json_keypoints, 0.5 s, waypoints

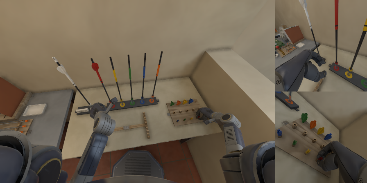R 429 -453 39, 0 0 -100, 98 19 0, 2, tips 15 37 124, 24 53 126, 6 54 125, -9 40 63, -21 39 58. L 386 213 217, 45 -10 -89, -42 -90 -12, 22, tips 16 -28 125, 24 -66 125, 7 -65 126, -10 -40 66, -21 -39 60. Base. Camera 105 1 790, 59 2 -81, 4 -100 0
{"right": {"points": [429.2, -452.5, 158.8, 418.2, -454.9, 38.8, 439.3, -450.8, 38.7], "thumb": [15.2, 37.4, 123.8], "index": [23.8, 53.4, 125.6], "middle": [5.7, 54.3, 125.0], "ring": [-9.5, 39.9, 63.2], "little": [-20.8, 38.9, 57.7]}, "left": {"points": [331.9, 224.7, 323.3, 377.3, 193.9, 214.6, 395.1, 231.7, 219.4], "thumb": [15.5, -28.4, 124.6], "index": [24.2, -65.6, 125.0], "middle": [6.7, -65.3, 125.5], "ring": [-10.0, -40.3, 65.6], "little": [-21.4, -38.8, 59.7]}, "base": [0.0, 0.0, 0.000]}

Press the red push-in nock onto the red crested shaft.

{"right": {"points": [443.6, -428.8, 243.5, 433.6, -431.3, 123.5, 453.2, -427.1, 123.5], "thumb": [16.1, 49.1, 120.0], "index": [21.9, 46.0, 122.8], "middle": [5.9, 47.4, 122.1], "ring": [-9.4, 39.8, 58.7], "little": [-20.5, 38.9, 54.0]}, "left": {"points": [331.7, 224.9, 323.4, 377.0, 193.7, 214.7, 395.1, 232.1, 219.6], "thumb": [15.6, -28.2, 124.6], "index": [24.1, -66.4, 125.0], "middle": [5.9, -66.0, 125.7], "ring": [-10.0, -40.3, 65.8], "little": [-20.7, -38.9, 59.0]}}
